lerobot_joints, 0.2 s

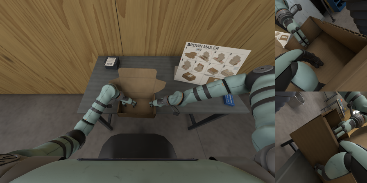R joints 76 55 -117 109 -16 -10 72, 377 -121 821, 26 6 -96, 4 100 8, 4, tips 15 39 100, 19 55 105, 4 56 105. L joints 19 14 -22 95 84 -102 -29, 378 63 814, 0 -1 -100, 4 100 -1, 48, tips 13 -16 103, 18 -74 105, 4 -79 105. Torso joints 309. Base. Head 0 53. Camera 94 0 1426, 56 0 -83, 0 -100 0
{"right_j1.pos": 75.7, "right_j2.pos": 54.7, "right_j3.pos": -116.9, "right_j4.pos": 109.4, "right_j5.pos": -16.2, "right_j6.pos": -9.7, "right_j7.pos": 71.7, "right_grip.pos": 5, "right_thumb_x.pos": 15.0, "right_thumb_y.pos": 39.3, "right_thumb_z.pos": 100.2, "right_index_x.pos": 18.6, "right_index_y.pos": 55.3, "right_index_z.pos": 105.2, "right_middle_x.pos": 3.7, "right_middle_y.pos": 56.1, "right_middle_z.pos": 105.4, "left_j1.pos": 19.3, "left_j2.pos": 13.5, "left_j3.pos": -22.3, "left_j4.pos": 95.1, "left_j5.pos": 83.9, "left_j6.pos": -102.4, "left_j7.pos": -28.5, "left_grip.pos": 60, "left_thumb_x.pos": 13.0, "left_thumb_y.pos": -15.7, "left_thumb_z.pos": 103.1, "left_index_x.pos": 17.7, "left_index_y.pos": -73.9, "left_index_z.pos": 105.1, "left_middle_x.pos": 3.6, "left_middle_y.pos": -78.8, "left_middle_z.pos": 104.7, "t1.pos": 308.8, "forward.pos": 0.0, "left.pos": 0.0, "turn_left.pos": 0.0, "pan.pos": 0.0, "tilt.pos": 52.7}

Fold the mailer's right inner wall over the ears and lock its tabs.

{"right_j1.pos": 73.0, "right_j2.pos": 55.5, "right_j3.pos": -115.8, "right_j4.pos": 111.2, "right_j5.pos": -22.7, "right_j6.pos": -16.4, "right_j7.pos": 75.9, "right_grip.pos": 0, "right_thumb_x.pos": 15.5, "right_thumb_y.pos": 50.5, "right_thumb_z.pos": 93.5, "right_index_x.pos": 16.9, "right_index_y.pos": 37.6, "right_index_z.pos": 98.4, "right_middle_x.pos": 3.7, "right_middle_y.pos": 46.6, "right_middle_z.pos": 101.5, "left_j1.pos": 18.8, "left_j2.pos": 13.0, "left_j3.pos": -22.1, "left_j4.pos": 93.1, "left_j5.pos": 82.8, "left_j6.pos": -101.1, "left_j7.pos": -30.9, "left_grip.pos": 73, "left_thumb_x.pos": 12.7, "left_thumb_y.pos": -4.0, "left_thumb_z.pos": 104.7, "left_index_x.pos": 17.7, "left_index_y.pos": -74.5, "left_index_z.pos": 105.2, "left_middle_x.pos": 3.7, "left_middle_y.pos": -74.7, "left_middle_z.pos": 105.1, "t1.pos": 307.3, "forward.pos": 0.1, "left.pos": 0.1, "turn_left.pos": 0.0, "pan.pos": 0.0, "tilt.pos": 52.7}
